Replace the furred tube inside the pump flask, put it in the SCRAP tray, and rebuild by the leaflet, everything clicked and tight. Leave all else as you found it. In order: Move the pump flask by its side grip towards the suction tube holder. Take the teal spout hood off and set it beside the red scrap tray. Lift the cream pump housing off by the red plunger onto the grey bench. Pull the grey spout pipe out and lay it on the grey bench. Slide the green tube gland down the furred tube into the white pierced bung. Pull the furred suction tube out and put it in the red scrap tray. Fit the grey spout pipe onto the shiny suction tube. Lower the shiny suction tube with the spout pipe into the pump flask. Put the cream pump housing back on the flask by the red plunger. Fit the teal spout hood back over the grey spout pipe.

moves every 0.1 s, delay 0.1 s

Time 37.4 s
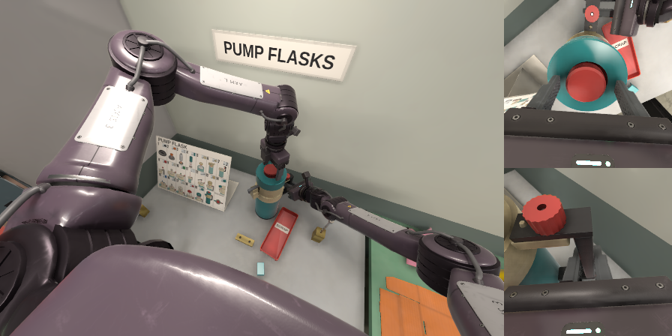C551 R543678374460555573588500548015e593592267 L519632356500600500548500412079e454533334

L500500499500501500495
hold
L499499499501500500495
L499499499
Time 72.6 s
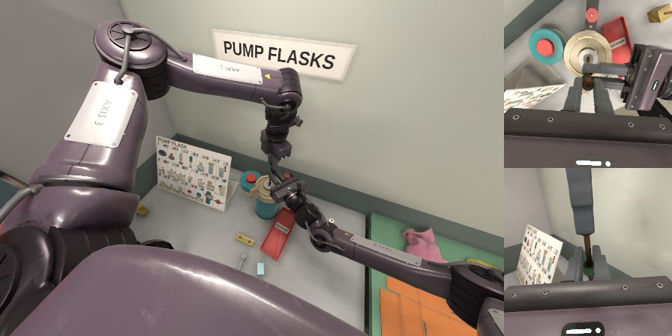C551 R518631358452500588588500548013e602596255 L519623356500600500548500412016e452530332

R500513498
R500518498
R501524498499501499500
R501528498
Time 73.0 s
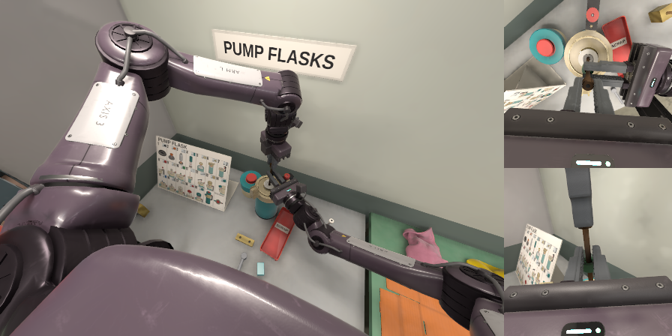C551 R518636359452498588588500548013e601598255 L519624356500600500548500412016e452530333

R501529497
R501530497
R501529497
R501525497
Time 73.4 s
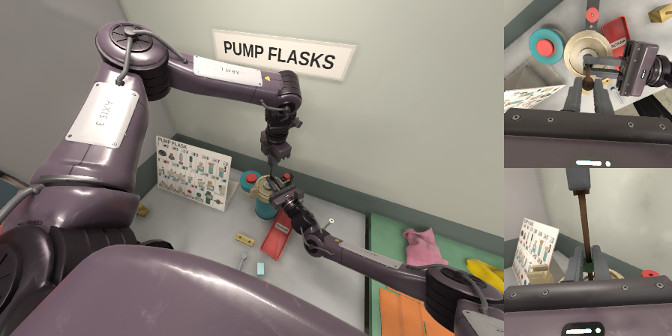C551 R518645359452498588588500548013e596603254 L519624356500600500548500412016e452530333

R500522497
R501519497
R501517496
R501517496
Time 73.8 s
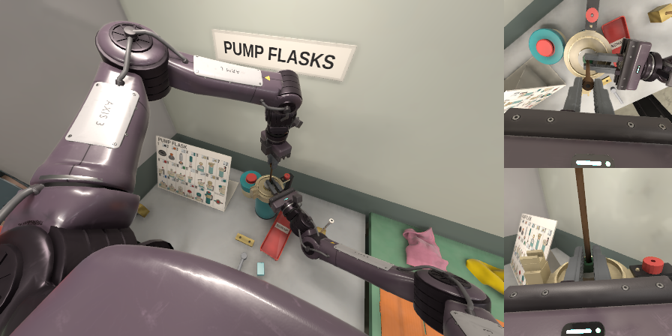C551 R518650359452497588588500548013e593606254 L519624356500600500548500412016e452530333

R501518496
R501517497
hold
hold
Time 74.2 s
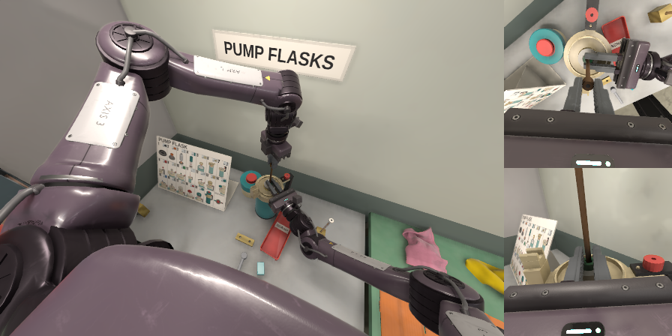C551 R519651359453496588588500547013e591607255 L519624357500600501548501412016e453530333

R501517496 L500490500
L500483500
L500476500
L500472500
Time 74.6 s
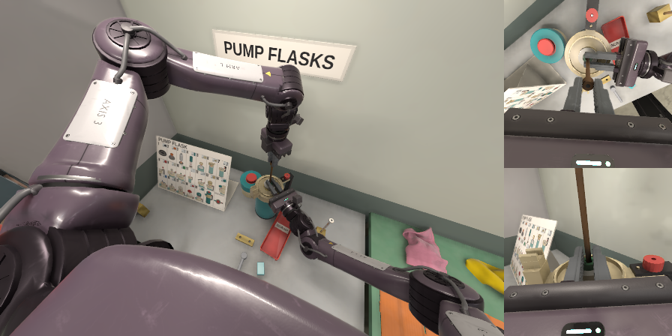C551 R519651359453495588588500547013e591607255 L519620357500600500548500412016e453529333

L500468500e503479491
L500465500e504475489
L501463500e503479490
L500465500e503480489
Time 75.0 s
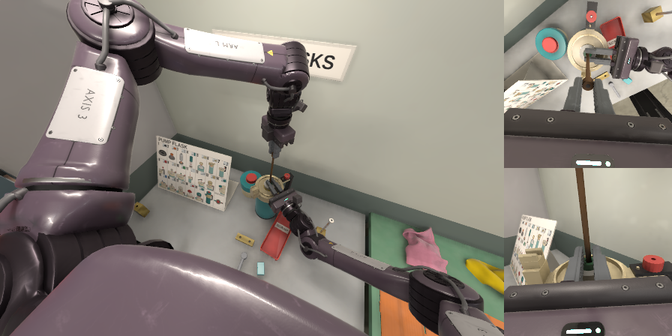C551 R519651359453495588588500547013e591607255 L520608357500600500548500412016e453522330

L500470500e504480488
L499480500e504486491
R501517497 L499498501e504495497
hold
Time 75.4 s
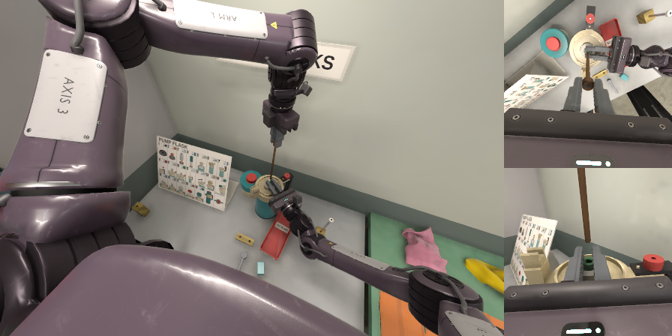C550 R519651360453496588588500547013e591607256 L520597358500600500548500412016e453514326

hold
hold
hold
hold
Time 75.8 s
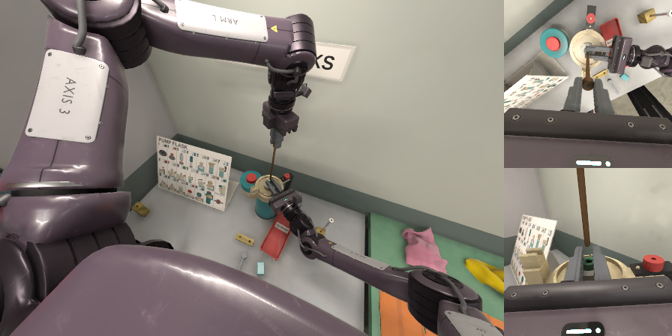C550 R519651360453495588588500547013e591607255 L520599358500600500548500412016e453514326

L499500501
hold
hold
L499500501
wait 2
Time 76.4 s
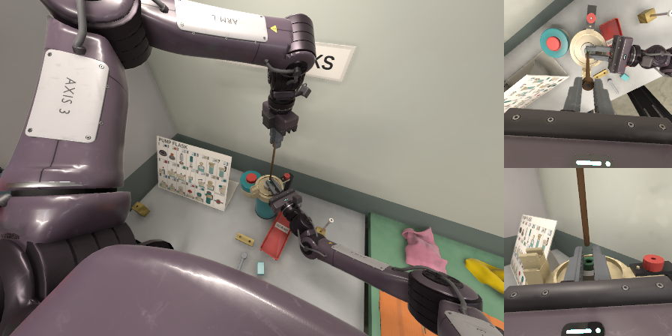C550 R519651360453496588588500547013e591607256 L520599358500600500548500412016e453514326

R501512497
R500506497
R500500498
R500493499e507492504
